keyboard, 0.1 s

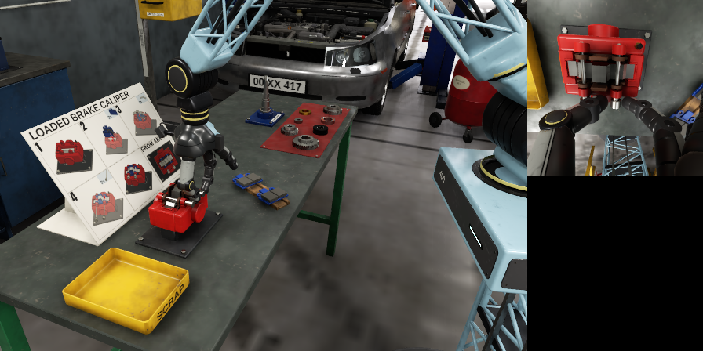R -142 504 837, 0 100 0, 37 0 93, 21, tips 0 -23 176, 30 124 157, 0 21 178, -30 124 157. Base. Camera 620, 1 48 87, 100 -2 0

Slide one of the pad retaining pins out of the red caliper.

> x5 thumb 0 4 1 middle 0 -3 0
